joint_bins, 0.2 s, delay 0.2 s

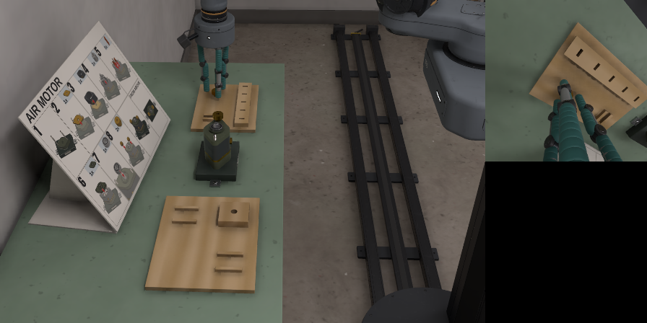R joints 20 12 73 59 -14 54 54, 622 -313 24, 2 -1 -100, -98 19 -2, 35. Torso joints 881. Base. Camera 457 1156 874, 5 -80 -60, -100 -5 -2

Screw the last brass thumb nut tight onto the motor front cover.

128 128 128 128 128 128 128 31 128 128 128 128
